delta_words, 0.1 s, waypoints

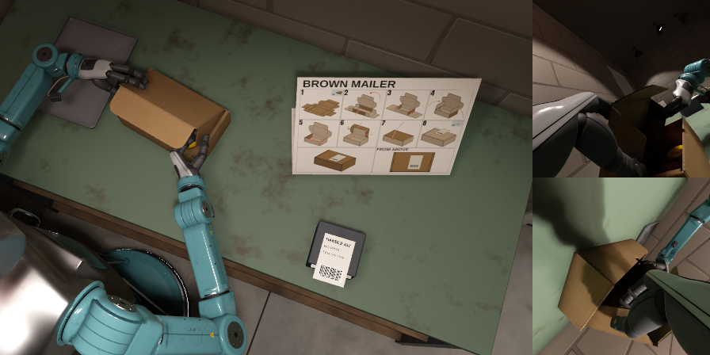R -156 1246 477, 48 19 85, -87 16 46, 3, tips 12 37 124, 18 55 124, 4 55 123. L -333 1228 597, 76 58 -29, -61 80 -1, 82, tips 15 0 125, 21 -97 126, 4 -97 125. Base. Camera 2173, 0 96 29, 100 0 0

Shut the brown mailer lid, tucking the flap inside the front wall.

R away 1 tipaway 0 open 8t502496500i501505501m500506501 L right 1 down 4 tipaway 0 open 12t500513497i500500500m500500500 B500500500
